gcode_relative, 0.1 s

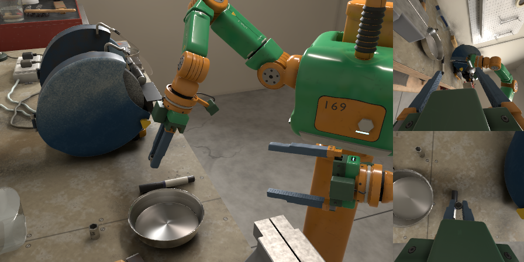R 332 -369 77, 21 -32 -92, -73 -68 7, 16. L 354 -95 147, 5 -99 -11, -16 -11 98, 80. Camera 911 26 544, -78 -39 -49, -45 89 0

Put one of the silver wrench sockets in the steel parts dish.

T1 G91 G1 X17.2 Y13.9 Z1.9 A-0.1 B0.3 C4.0 S0.5
T2 G91 G1 X0.1 Y0.3 Z0.0
